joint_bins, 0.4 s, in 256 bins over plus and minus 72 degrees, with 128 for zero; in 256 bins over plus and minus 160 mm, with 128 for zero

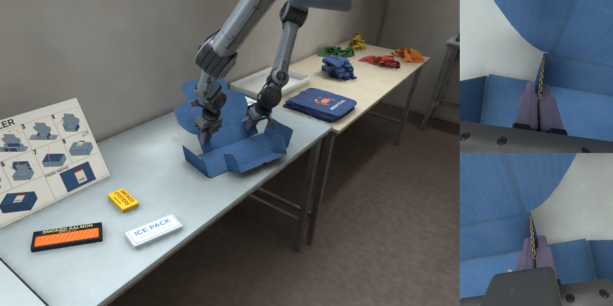R joints 33 28 -119 81 8 -66 133, 281 -199 60, 46 -24 -85, -45 -89 0, 6. L joints 31 13 -87 61 -25 -40 -100, 386 23 66, 23 -11 -97, -45 -89 0, 6. Torso joints 762. Base. Camera -240 1241 818, 34 -79 -51, -91 -42 5

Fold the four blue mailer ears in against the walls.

128 128 128 128 128 128 128 0 128 128 129 127 127 128 128 63 128 128 128 128
